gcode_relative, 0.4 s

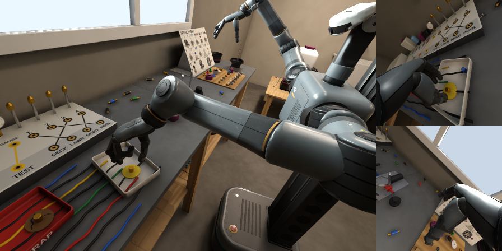R 479 -355 295, 0 0 -100, 100 0 0, 96, tips 17 -13 122, 29 106 123, 6 107 125, -18 107 121. L 583 419 60, -6 13 -99, -91 -41 1, 36, tips 17 -20 124, 26 -73 124, 6 -73 124, -13 -40 66. Base. Camera 365 735 442, 18 -80 -57, -94 -30 13

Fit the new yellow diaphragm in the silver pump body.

T2 G91 G1 X0.1 Y0.4 Z-5.6 A0.0 B-0.2 C0.0 S34.7
T2 M100 (thumb) 0.0 -2.9 0.0
T2 M100 (index) 0.2 1.6 0.0
T2 M100 (middle) 0.0 2.0 0.0
